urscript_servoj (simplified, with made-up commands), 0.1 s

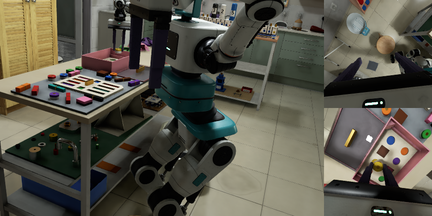R joints 86 123 -73 96 -86 103 -96, 155 -658 125, 0 0 -100, 94 -34 0, 38. L joints -13 132 22 75 129 -103 2, 405 472 324, 0 0 -100, 0 -100 0, 128. Torso joints 255. Base. Camera 629 1069 508, -39 -84 -38, -92 38 10
right: servoj([1.4951, 2.1390, -1.2817, 1.6760, -1.5053, 1.7914, -1.6759])
right: rq_move(180)
left: servoj([-0.2284, 2.2970, 0.3823, 1.3013, 2.2447, -1.8039, 0.0413])
left: rq_move(0)
set_torso([0.255])
set_base([0.000, 0.000, 0.0000])

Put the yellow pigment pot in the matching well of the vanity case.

right: servoj([1.4452, 2.1819, -1.3540, 1.6700, -1.4892, 1.6777, -1.7252])
right: rq_move(188)
set_base([0.000, 0.000, -0.0003])
